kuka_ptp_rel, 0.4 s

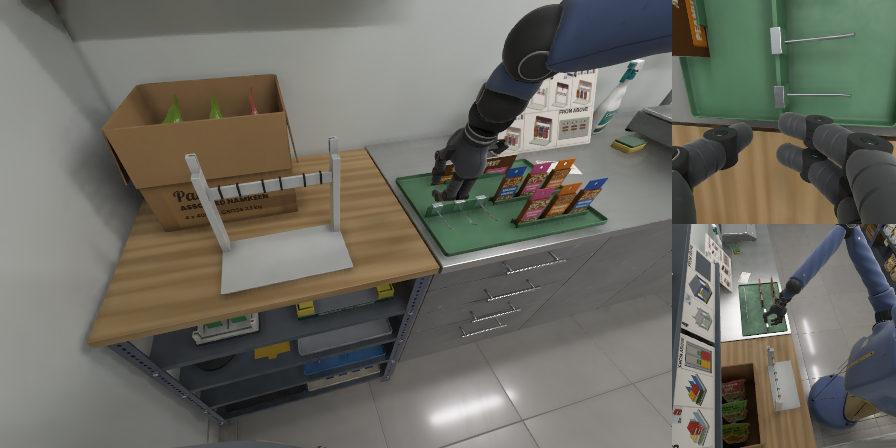R joints 129 26 -127 116 -50 9 -27, 750 -57 123, 26 15 -95, -87 -40 -30, 22, tips 0 -40 177, 15 4 174, -15 4 174. Torso joints 644. Base. Camera 135 20 553, 68 23 -70, 31 -95 0

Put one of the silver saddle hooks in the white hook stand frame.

PTP_REL {A1 -4.02, A2 2.42, A3 -0.03, A4 -1.37, A5 0.39, A6 -2.49, A7 -9.40}
GRIP(21.5)
SET_torso({t1 0.8})
